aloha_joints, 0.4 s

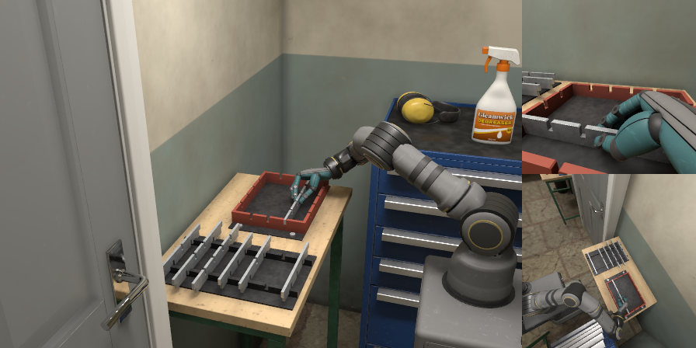R joints 9 58 -53 87 108 93 -69, 517 -198 27, 17 73 -66, 99 -11 12, 0, tips 13 33 104, 20 45 105, 5 45 105. Torso joints 461. Base. Camera 173 1078 731, 30 -85 -43, -95 -32 -2
[0.163, 1.020, -0.928, 1.525, 1.879, 1.624, -1.205, 0.00, 0.013, 0.033, 0.104, 0.020, 0.045, 0.105, 0.005, 0.045, 0.105, 0.461, 0.000, 0.000, 0.000]

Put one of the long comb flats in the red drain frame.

[0.164, 1.023, -0.925, 1.524, 1.880, 1.623, -1.207, 0.00, 0.014, 0.042, 0.100, 0.018, 0.040, 0.103, 0.005, 0.040, 0.102, 0.461, 0.000, 0.000, 0.000]
